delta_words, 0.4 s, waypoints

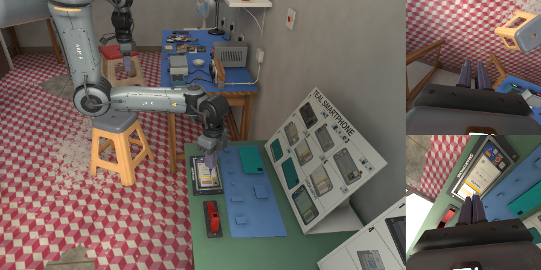R 45 637 739, 0 100 0, 59 0 81, 7. L -325 530 1260, 0 100 -1, -31 1 95, 15. Base. Camera 721, 2 58 82, 100 -3 0

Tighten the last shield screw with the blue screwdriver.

R down 2 away 2 cw 49 close 7 L right 0 B500500500
